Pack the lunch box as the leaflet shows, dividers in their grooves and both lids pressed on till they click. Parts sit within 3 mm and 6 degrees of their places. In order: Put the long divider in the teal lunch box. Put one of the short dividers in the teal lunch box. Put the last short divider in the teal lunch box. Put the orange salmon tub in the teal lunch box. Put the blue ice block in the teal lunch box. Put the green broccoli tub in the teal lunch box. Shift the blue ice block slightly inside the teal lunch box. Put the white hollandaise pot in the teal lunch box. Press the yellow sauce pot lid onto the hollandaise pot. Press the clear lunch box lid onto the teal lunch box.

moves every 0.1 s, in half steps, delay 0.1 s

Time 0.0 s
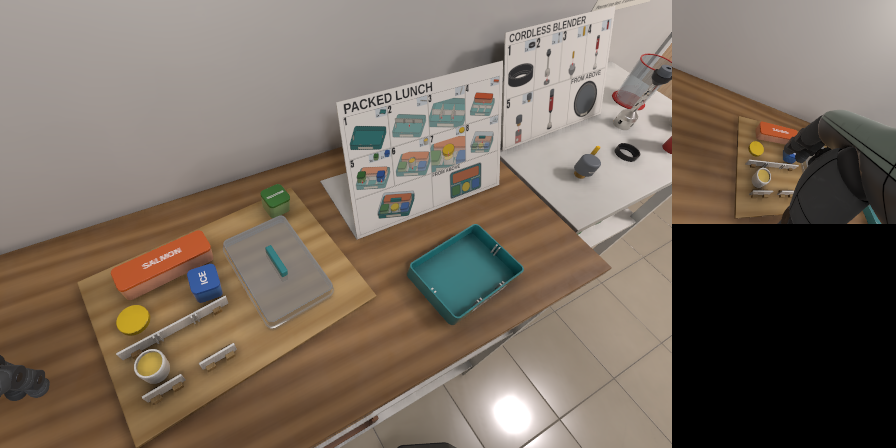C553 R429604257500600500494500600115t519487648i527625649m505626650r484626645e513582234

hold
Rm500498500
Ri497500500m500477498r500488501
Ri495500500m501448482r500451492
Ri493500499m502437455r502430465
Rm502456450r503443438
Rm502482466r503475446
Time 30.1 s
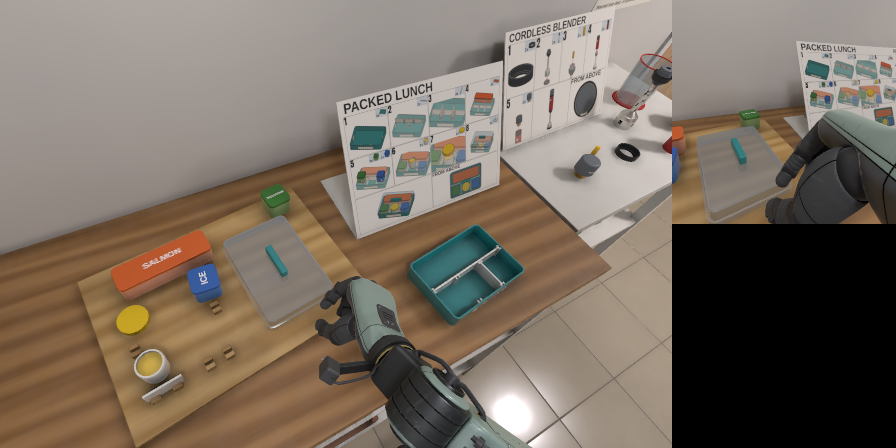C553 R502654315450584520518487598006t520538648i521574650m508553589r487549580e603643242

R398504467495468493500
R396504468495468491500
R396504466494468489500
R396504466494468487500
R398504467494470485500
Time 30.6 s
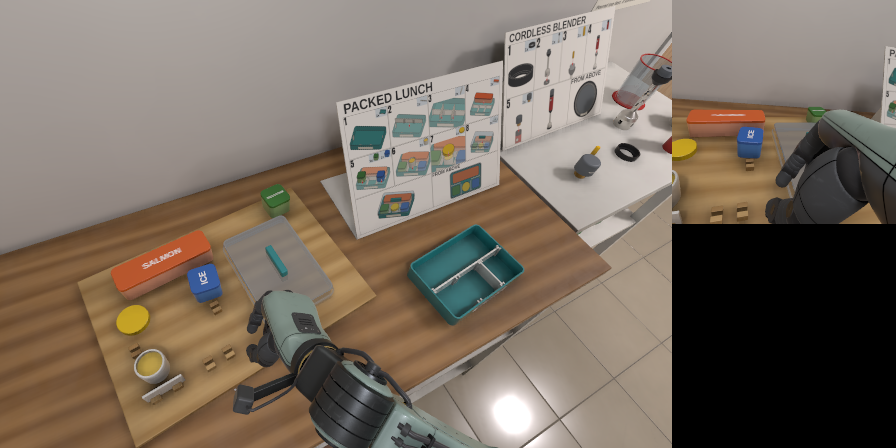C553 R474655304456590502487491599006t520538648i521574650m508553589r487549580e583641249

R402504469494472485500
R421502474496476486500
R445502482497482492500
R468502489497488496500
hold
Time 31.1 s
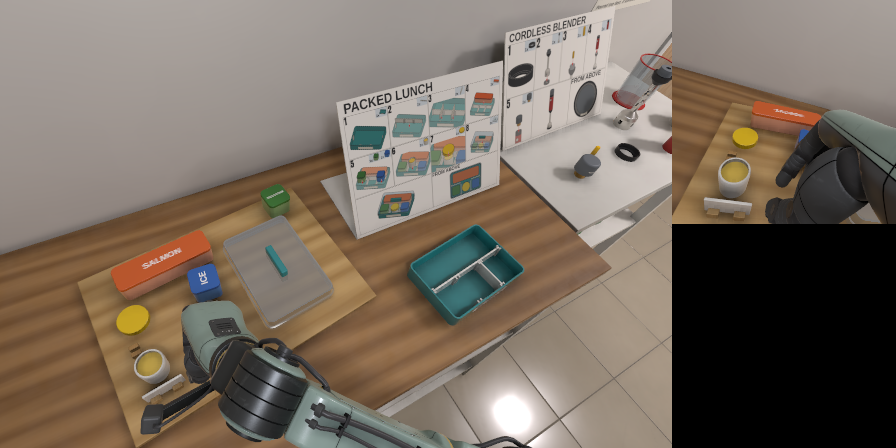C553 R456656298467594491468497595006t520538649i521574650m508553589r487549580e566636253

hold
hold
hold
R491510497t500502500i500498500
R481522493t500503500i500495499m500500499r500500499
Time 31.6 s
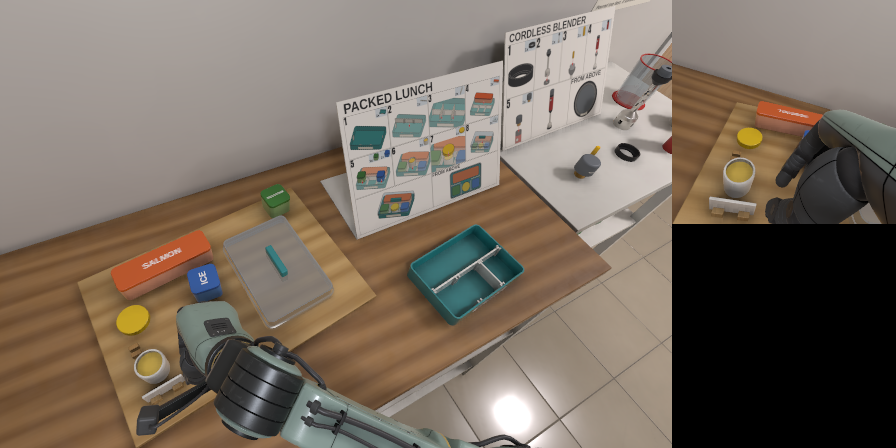C553 R455657297467594491467497594005t520539648i521574651m508553589r487549580e565635253

R472534490t500501500i500498500m499500500r500500501
R470542488t500501500
R476546490m500500501r500500501
R483542493
R491534497
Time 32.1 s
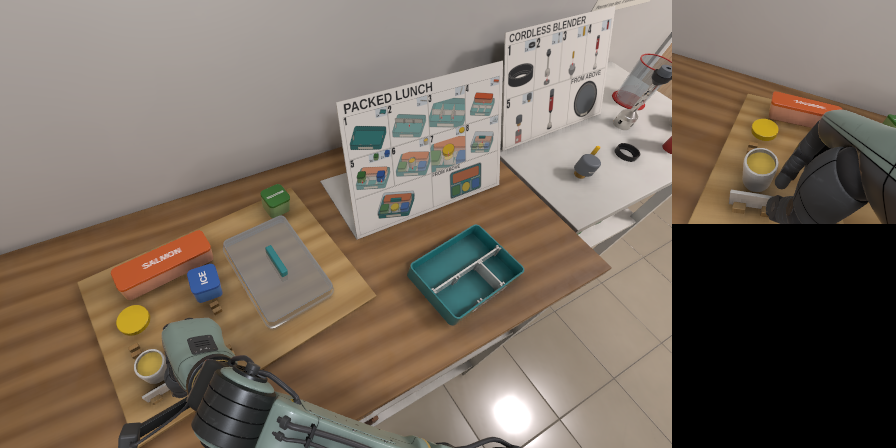C553 R448668295467594491467497594003t520540649i521572651m508553590r487549580e563634252

R500524500
R502512500
hold
hold
Rt499501500i500497500
Rt500505500i501494500
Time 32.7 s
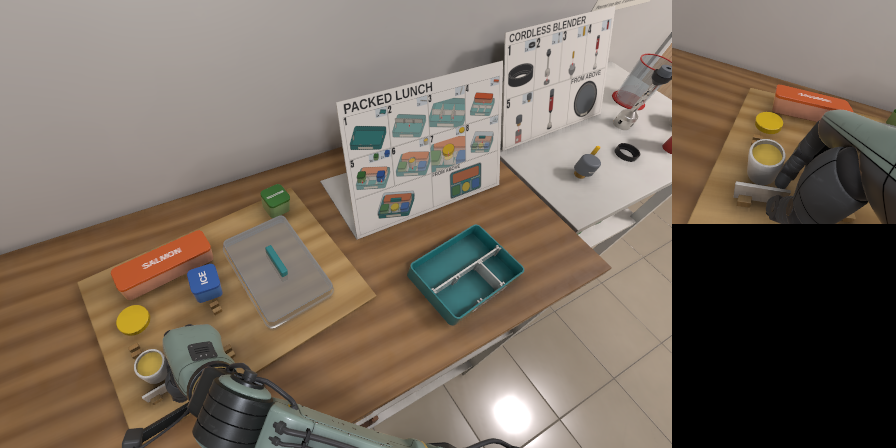C553 R448671295467594491467497594002t520541649i521571651m508553590r487549580e563635252

Ri501494500
Rt500505500i501493500
Rt500504500
R500492500t500502499r500500499
R500482500t501505498i501494498m500500497r500500497
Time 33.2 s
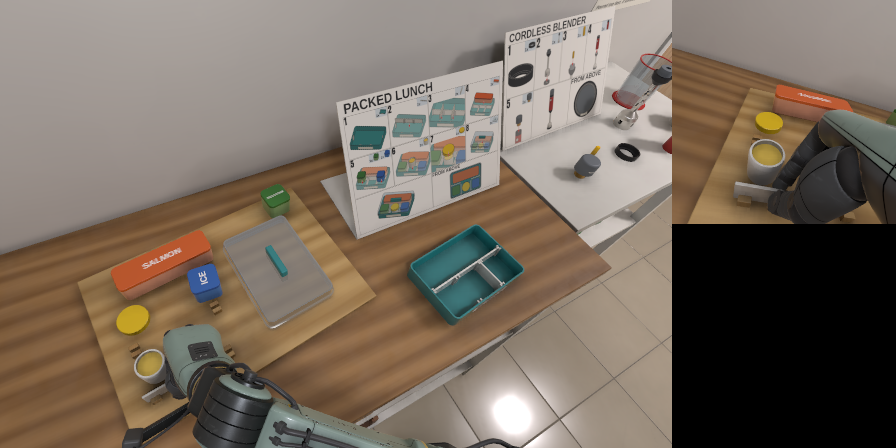C553 R448671295467594491467497594000t520545649i522565651m508553590r487549580e563635252

R500472500t501506497i501493497m500499496r500500496
R500466500t501508498i501493498r500500496
R500454500m500500496r500500496
R500444500m500500496r500500497
R500450500i501492497m500500496r500500497
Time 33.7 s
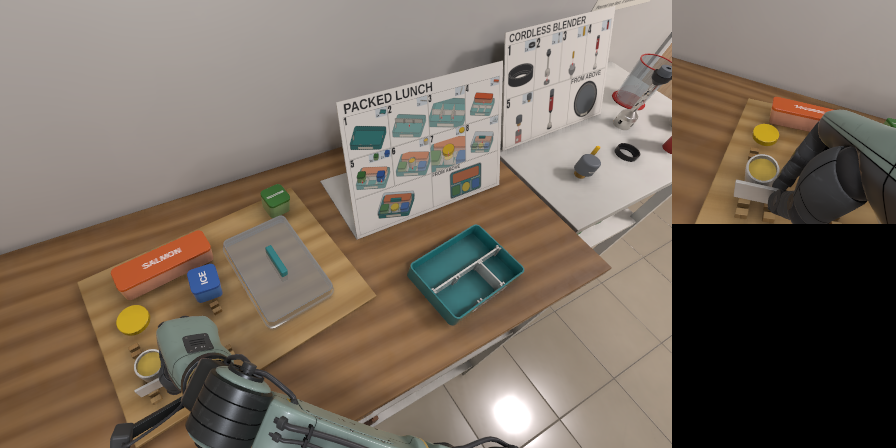C553 R448660295466594491467497594000t520546649i522564651m508552583r487549574e561634252

R500468500t500507498m500500496r500501497
R500484500
Ri501493498m500501497r500501498
hold
Rr500501498
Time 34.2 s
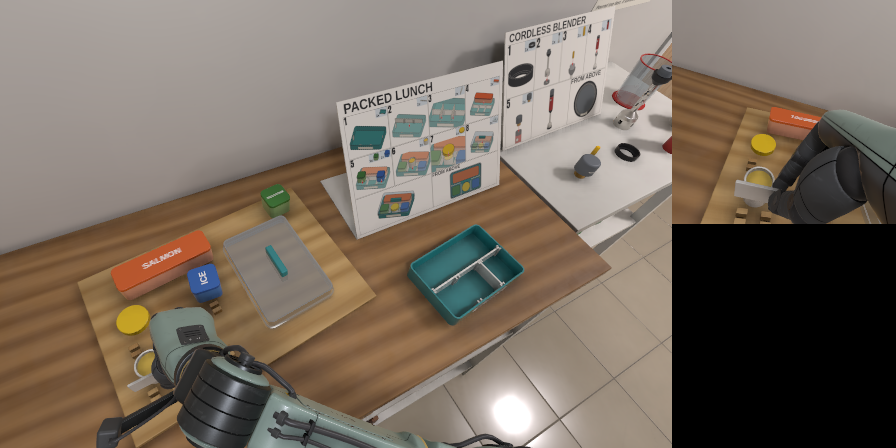C553 R448655294467594491467497594000t520546649i522564651m508553578r487550570e559633253

R502500502500502500500
R517498505500506500500
R536498511500512500500
R561498517500520500500
R582498522500526500500
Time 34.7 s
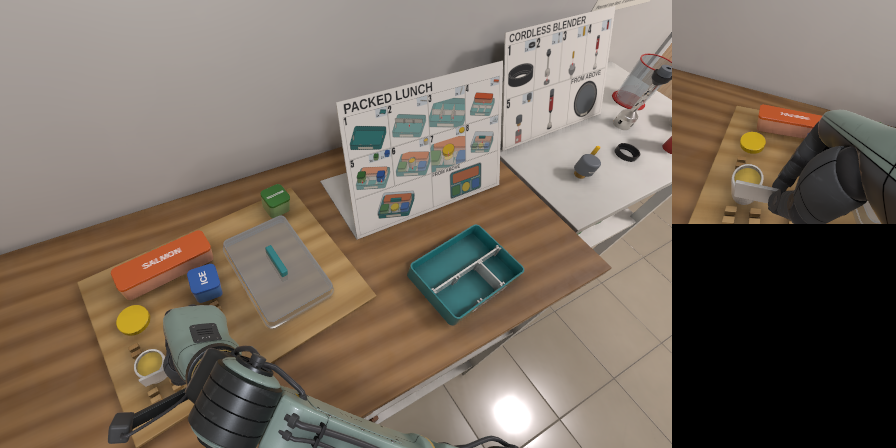C553 R455655297466594494476497597000t520546649i522564651m508553578r487551569e564635252

R595496526500528500500
R599496527500530500500
R602498529500532498500
R602500529500534498500
R599500527500534498500
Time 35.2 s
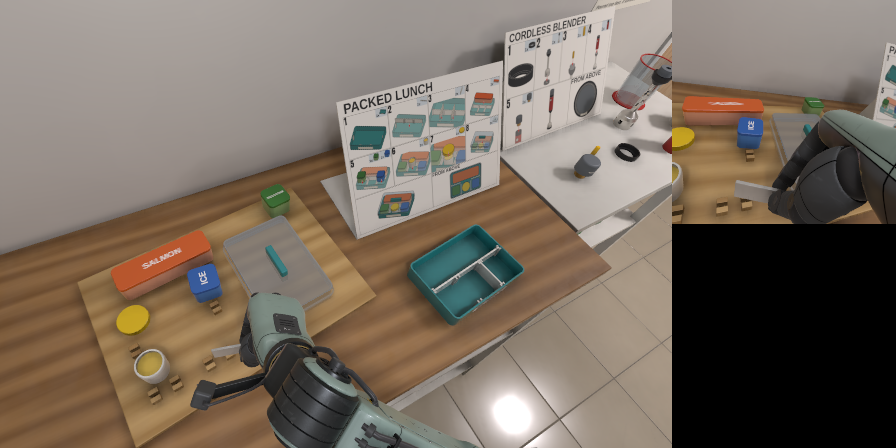C553 R483654305464593505506497600000t520546649i522564651m508553578r487551569e579640249

R602498529500532498500
R602498529502532498500
R602500529502534498500
R600502529500534498500
R600502529500532498500
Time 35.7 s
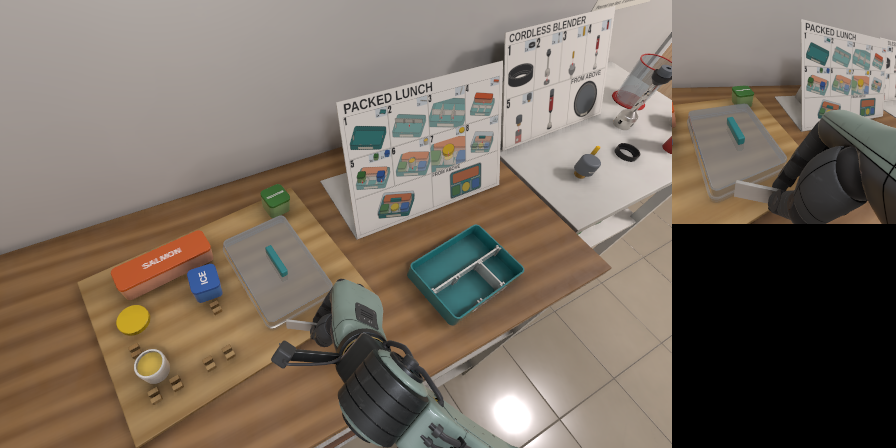C553 R511653314468593515536497593000t520546649i522564651m508553578r487551569e593643246

R600500529500532498500
R602500529500534498500
R602502529502534498500
R600502529502534498500
R600504529500534498500
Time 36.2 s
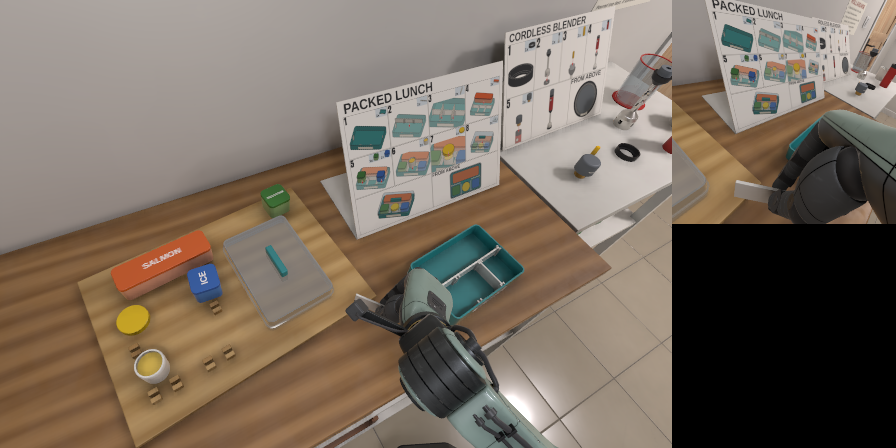C553 R539654322474593524563497578000t520546649i522564651m508553578r487551569e602643242

R600502529500534498500
R600502529502534498500
R600504529502532498500
R600504529502532498500
R598506529502534498500
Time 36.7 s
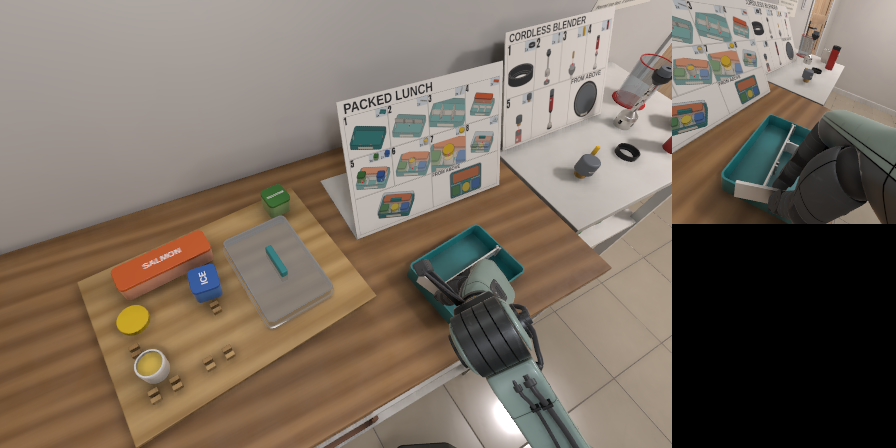C553 R567654331482593531584498555000t520546649i522564651m508553578r487551569e607643238

R589516527500530498500
R574528523500526498500
R545534515502516498500
R519532507502508498500
R506520501
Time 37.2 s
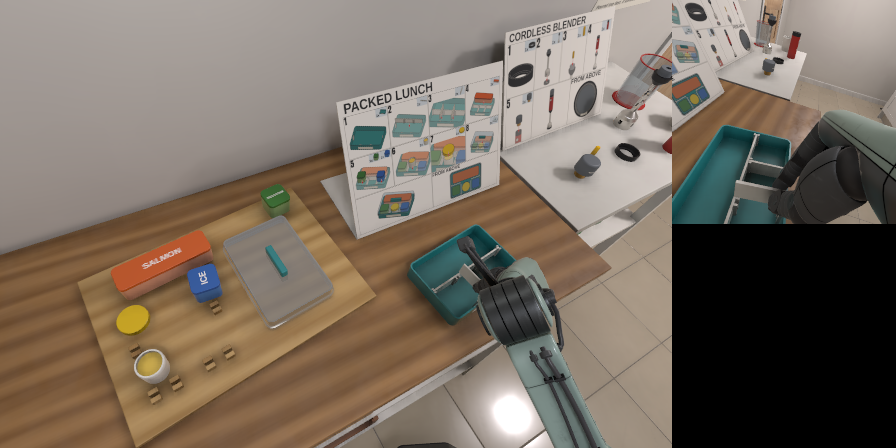C553 R584661336489593534593497538000t520546649i522564651m508553578r487551569e608643235

R500506500
hold
hold
R500506498502498500500
R500512498504496499500
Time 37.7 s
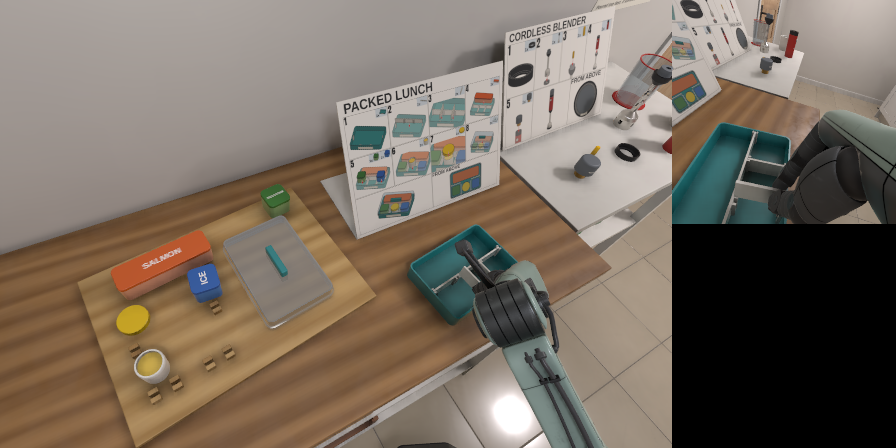C553 R584662336489593535592496538000t520546649i522564651m508553578r487551569e608643234

R502516498
R502516500502498500500
R500518500
R500522500
R500526500
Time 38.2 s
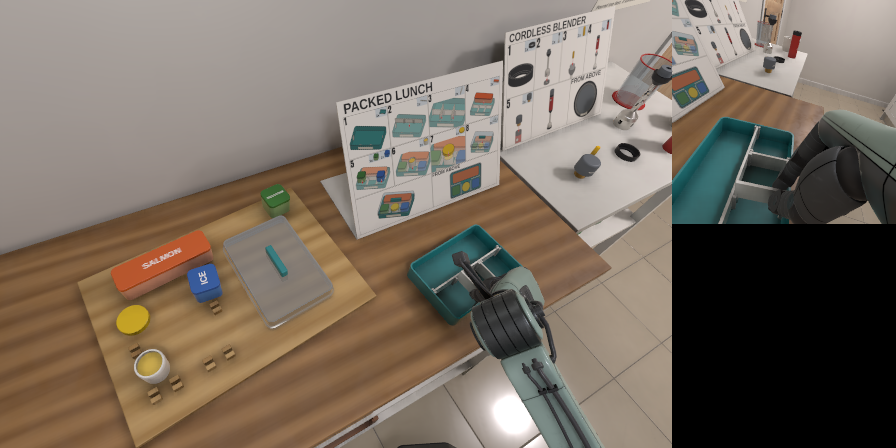C553 R584668336489593536592495540000t520546649i522564651m508553578r487551569e610642231

R500526500
R500520500
R500512500
hold
R500502500
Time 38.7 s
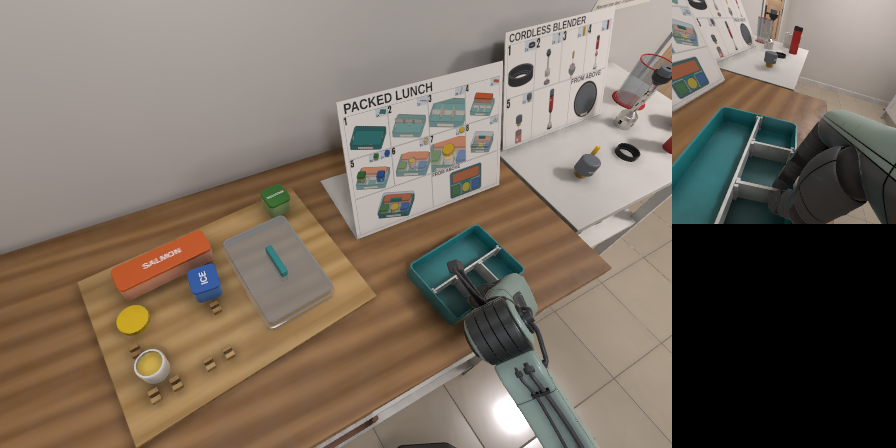C553 R584672336489593536592495540000t520546649i522564651m508553578r487551569e611642230

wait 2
Rt501505498i501494498
Rt500502500i500498500
Rt500499500i500501500
hold
Rt500499500i500501500
Rt500499500i500501500
Rt500497500i499503500
Rt500494500i499508500m500499503r500499503
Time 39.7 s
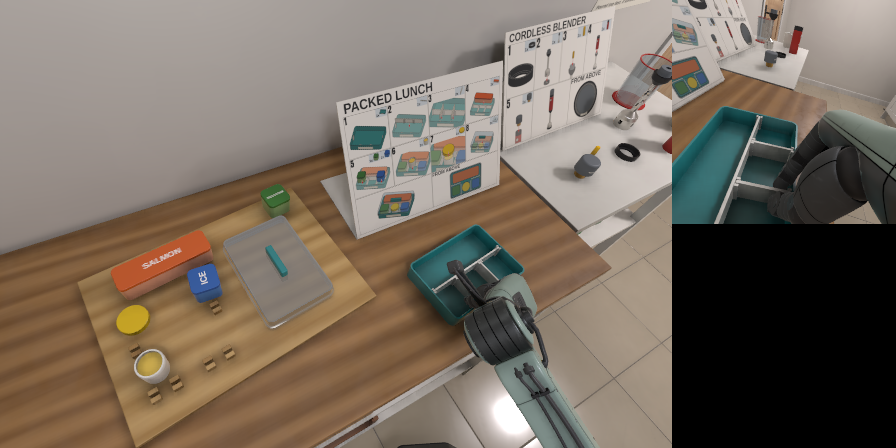C553 R584672336489593536592496540000t519543649i522567651m508553578r487551569e611642230

Rt500491500i499510500m500500502r500499506
Rt500489500i499511499m500497505r500499507
Rt500489500i499511499m500498505r500499506
Rt500489500i498513499m500498505r500499505
Rt500489500i498516500m500500503
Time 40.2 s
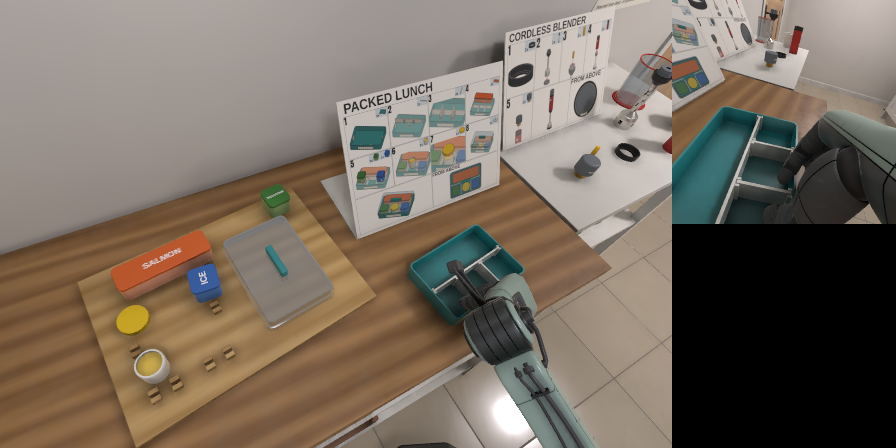C553 R584672336489593536592495540019t519528649i521582649m508550585r487549578e611642230

Rt500489500i498519500m500501502
Rt500489500i498520499m500502504
Rt500489500i499520498m500502503
Rt500493500i499515499
Rt501497500i500509499
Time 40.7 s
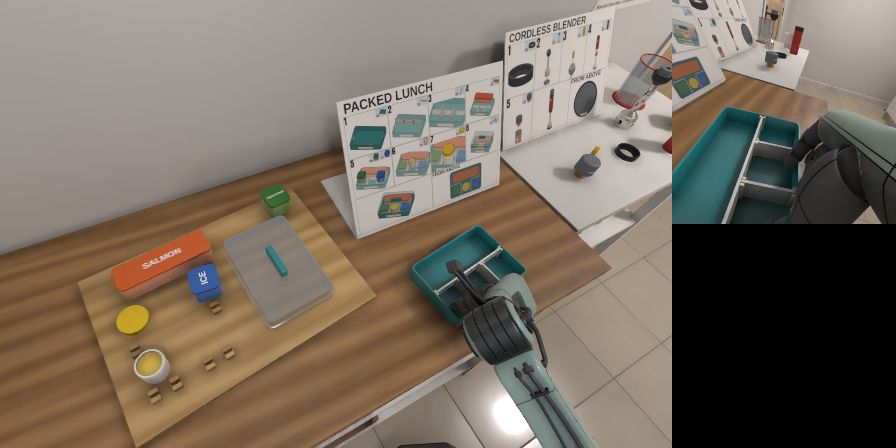C553 R584672336489593536592495540050t519511649i519608649m508552589r487548579e611642230

Ri499503500
Rt500501500i499500500
Ri499498501
Ri500496501
R500498498i500495501
R500484498i500494500
R498466500i499495500
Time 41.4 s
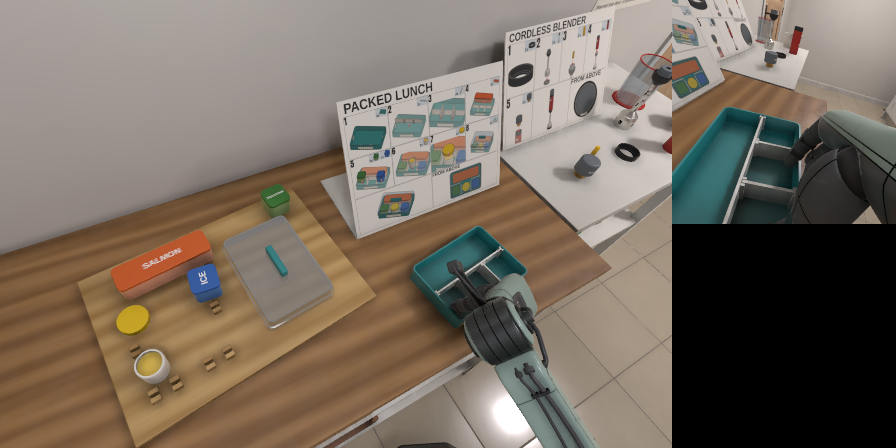C553 R584672336489593536592495540048t519512649i520605650m508552590r487548579e611642230

R490444504502498500500i500496500
R478430503504492501500
R452438505510482502500
R429454509517474503500
R418474509519470505500
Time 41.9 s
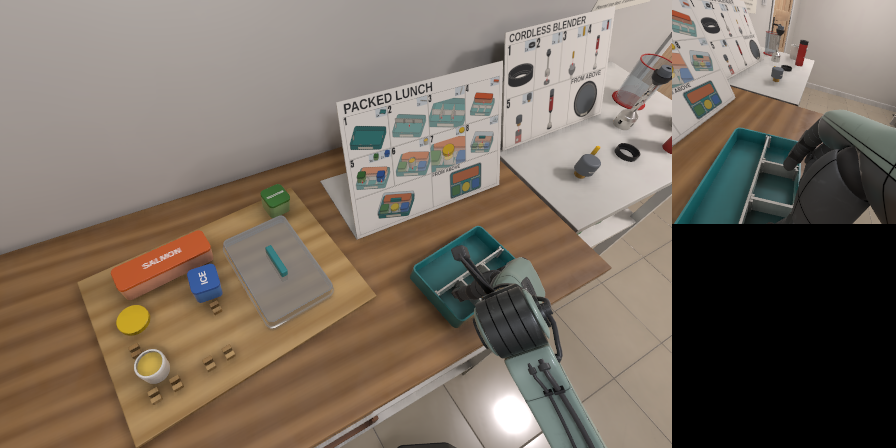C553 R576656337484590540588494548046t519512649i519601650m508552590r487548579e609643234

R414488509519470507500
R415498511519468507500
R413502511517466507500
R411502512515466508500
R407502512513466508500
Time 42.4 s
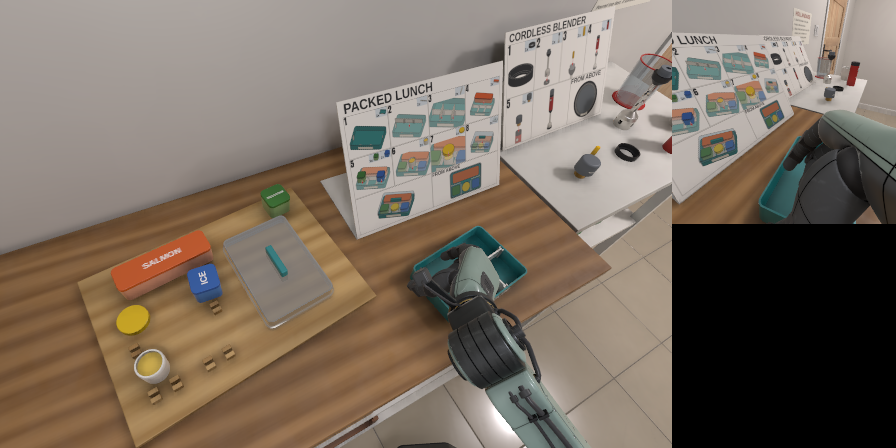C553 R551653340467581548570488570046t519512649i519601650m508552590r487548579e611643235

R405502515511464508500
R403502515509464507500
R401502515509464505500
R399500516507462503500
R399500516504462501500
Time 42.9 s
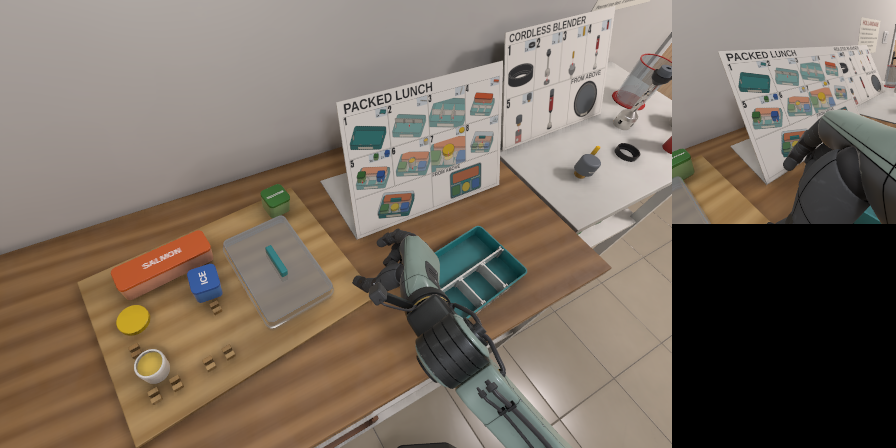C553 R523653344448575540544483588046t519512649i519601650m508552590r487548579e605643241

R398500518504462501500
R398500518504462499500
R398500518502464498500
R398500518498464498500
R398498520495462497500
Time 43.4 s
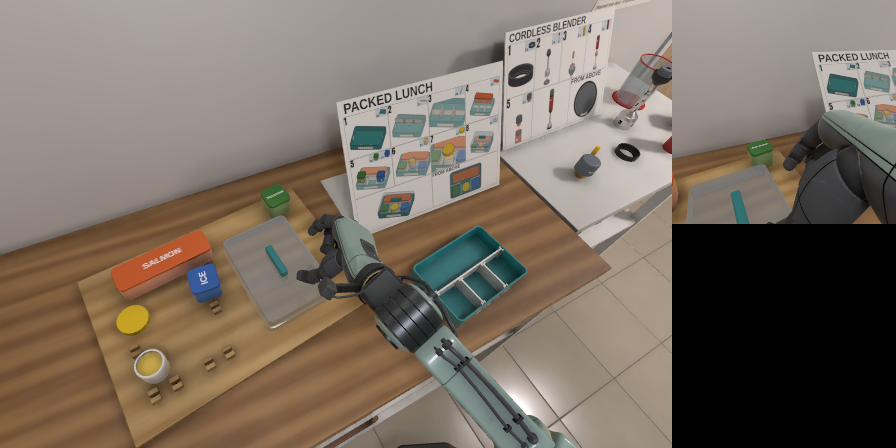C553 R494653347439576522511480597046t519512649i519601650m508552590r487548579e590642253

R398498520495462495500
R398498520495464495500
R400498520493466493500
R402498519490466489500
R406498519490468487500
